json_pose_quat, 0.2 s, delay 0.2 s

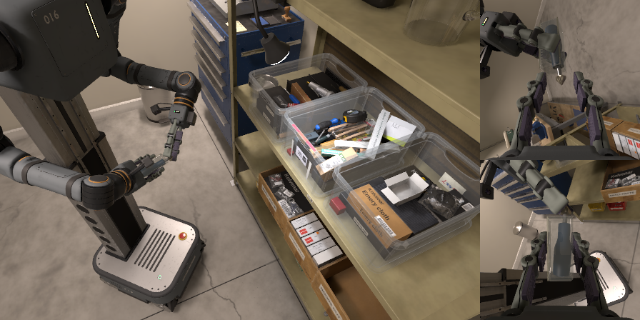R 255 -27 224, -2 86 -51, 72 -34 -60, 34. L 285 26 235, 11 -86 -50, -11 49 -87, 42. Camera 713 -482 907, -25 62 -75, 93 36 -1
{"right": {"position": [0.255, -0.027, 0.224], "rotation": [0.456, -0.798, -0.347, -0.187], "gripper": 0.034}, "left": {"position": [0.285, 0.026, 0.235], "rotation": [0.020, -0.078, 0.862, -0.501], "gripper": 0.042}}

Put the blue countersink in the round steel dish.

{"right": {"position": [0.255, -0.026, 0.225], "gripper": 0.000}, "left": {"position": [0.285, 0.026, 0.234], "rotation": [0.021, -0.080, 0.862, -0.500], "gripper": 0.002}}
